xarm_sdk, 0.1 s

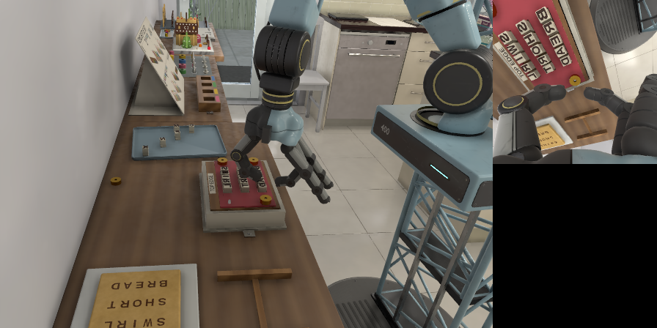R 491 30 106, 0 -1 -100, -85 53 -1, 29, tips 0 -27 158, 30 122 159, 0 25 160, -30 124 157. Base. Camera 728 715 545, -23 -84 -48, -97 23 7
arm.set_servo_cartesian([490.7, 30.2, 105.8, -179.5, -0.3, -121.8])
arm.set_gripper_position(163)
arm.move_thumb(0.0, -27.2, 157.9)
arm.move_index(30.3, 122.5, 159.0)
arm.move_middle(0.0, 25.3, 159.9)
arm.move_ring(-30.3, 124.4, 157.0)
base.move(0.0, 0.0, 0.0)

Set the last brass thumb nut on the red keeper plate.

arm.set_servo_cartesian([516.1, 14.3, 115.4, -180.2, 0.6, -126.3])
arm.set_gripper_position(165)
arm.move_thumb(0.0, -26.8, 158.2)
arm.move_index(30.3, 125.0, 156.6)
arm.move_middle(0.0, 25.4, 159.8)
arm.move_ring(-30.3, 124.0, 157.5)
base.move(-0.1, 0.0, 0.0)
